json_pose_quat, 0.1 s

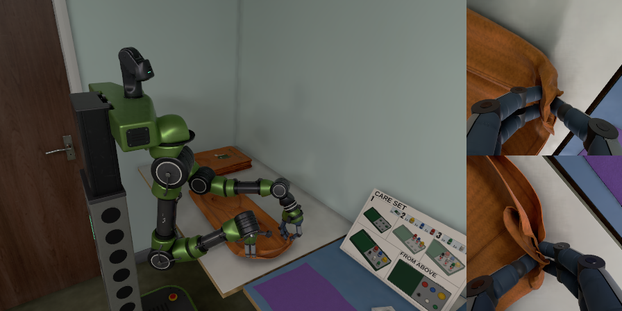R 355 -306 48, 13 2 -99, -60 -79 -10, 0, tips 0 -15 144, 12 1 146, -12 3 146. L 553 -306 48, 0 4 -100, 40 -92 -3, 1, tips 0 9 145, 12 -9 144, -12 -9 144. Base. Camera -210 -1059 919, 48 77 -42, 86 -52 3
{"right": {"position": [0.355, -0.306, 0.048], "rotation": [0.030, -0.944, 0.322, -0.060], "gripper": 0.000, "thumb": [0.000, -0.015, 0.144], "index": [0.012, 0.001, 0.146], "middle": [-0.012, 0.003, 0.146]}, "left": {"position": [0.553, -0.306, 0.048], "rotation": [0.017, -0.979, -0.203, -0.005], "gripper": 0.001, "thumb": [0.000, 0.009, 0.145], "index": [0.012, -0.009, 0.144], "middle": [-0.012, -0.009, 0.144]}, "base": [0.000, 0.000, 0.000]}

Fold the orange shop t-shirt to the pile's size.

{"right": {"position": [0.355, -0.288, 0.058], "rotation": [0.028, -0.948, 0.309, -0.068], "thumb": [0.000, 0.011, 0.130], "index": [0.012, -0.018, 0.134], "middle": [-0.012, -0.019, 0.134]}, "left": {"position": [0.553, -0.287, 0.058], "rotation": [0.008, -0.982, -0.191, -0.003], "gripper": 0.000, "thumb": [0.000, 0.000, 0.141], "index": [0.012, 0.003, 0.139], "middle": [-0.012, 0.002, 0.139]}}
